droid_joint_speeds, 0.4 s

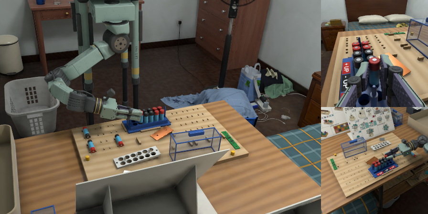R joints 78 66 -78 98 -46 70 -68, 726 -34 92, 20 94 -27, 98 -21 0, 17. Torso joints 587. Base. Camera 1818 -359 833, -79 31 -53, 34 94 4

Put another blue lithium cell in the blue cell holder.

[0.01, -0.04, -0.03, -0.01, -0.02, 0.00, -0.04, 0.90, 0.000, 0.000, 0.000, 0.000]
